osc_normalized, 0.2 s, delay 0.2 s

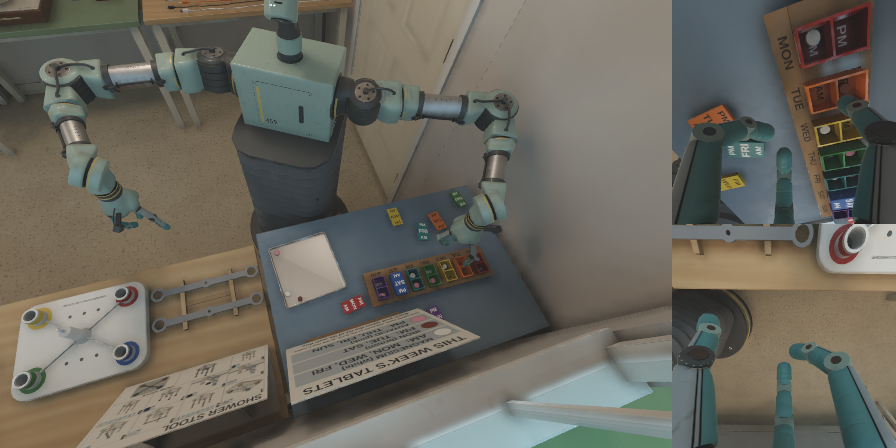R 443 -365 100, 0 0 -100, 1 -100 0, 62, tips 0 -85 146, 13 8 147, -14 8 147. L 256 600 65, 0 -1 -100, 74 67 0, 60, tips 0 73 147, 18 -10 133, -18 -10 133. Base. Camera 759 252 959, -47 -4 -88, -22 97 7

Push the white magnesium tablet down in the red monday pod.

[0.000, 0.000, 0.000, 0.000, 0.000, 0.000, 0.14, 0.000, 0.000, 0.000, 0.000, 0.000, 0.000, 0.000, 0.000, 0.000, -0.029, 0.036, -0.015, 0.000, 0.000, 0.000, 0.16, 0.000, 0.000, 0.000, 0.000, 0.000, 0.000, 0.000, 0.000, 0.000, 0.000, 0.000, 0.000]
